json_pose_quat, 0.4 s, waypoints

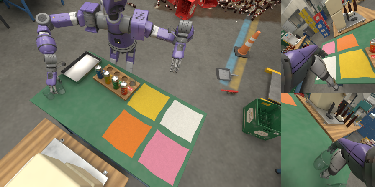R 538 -333 64, 0 0 -100, 100 9 0, 75, tips 15 2 124, 24 91 126, 7 92 125, -10 40 66. L 358 459 339, 0 0 -100, -100 0 0, 96, tips 15 12 123, 21 -106 124, 4 -106 125, -13 -107 122. Base. Camera 1061 329 1035, -53 -4 -85, -18 98 6
{"right": {"position": [0.538, -0.333, 0.064], "rotation": [0.001, -0.675, -0.738, 0.001], "gripper": 0.075, "thumb": [0.015, 0.002, 0.124], "index": [0.024, 0.091, 0.126], "middle": [0.007, 0.092, 0.125], "ring": [-0.010, 0.040, 0.066]}, "left": {"position": [0.358, 0.459, 0.339], "rotation": [0.001, -0.707, 0.707, -0.001], "gripper": 0.096, "thumb": [0.015, 0.012, 0.123], "index": [0.021, -0.106, 0.124], "middle": [0.004, -0.106, 0.125], "ring": [-0.013, -0.107, 0.122]}, "base": [0.000, 0.000, 0.000]}

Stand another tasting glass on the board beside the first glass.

{"right": {"position": [0.538, -0.329, 0.064], "gripper": 0.066, "thumb": [0.015, 0.006, 0.124], "index": [0.024, 0.087, 0.126], "middle": [0.007, 0.087, 0.125], "ring": [-0.010, 0.041, 0.065]}, "left": {"position": [0.357, 0.459, 0.340], "rotation": [0.000, -0.707, 0.707, 0.000]}}
